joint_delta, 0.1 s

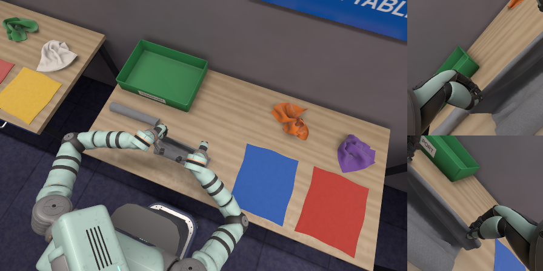R joints 47 29 -38 111 60 -119 95, 510 -92 106, 1 0 -100, 100 1 1, 0, tips 13 33 106, 18 43 106, 4 43 106. L joints 60 44 -55 113 67 -105 104, 513 110 107, 1 0 -100, -100 0 -1, 0, tips 14 -37 102, 17 -48 104, 4 -46 103. Torso joints 244. Base. Camera 247 -209 1122, 31 13 -94, 39 -92 0

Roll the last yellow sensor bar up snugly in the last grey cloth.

R479500499545516454536500t502524492i498485493m500492496 L491511492548514465544500t501492497i500508497m500501499 B500500500
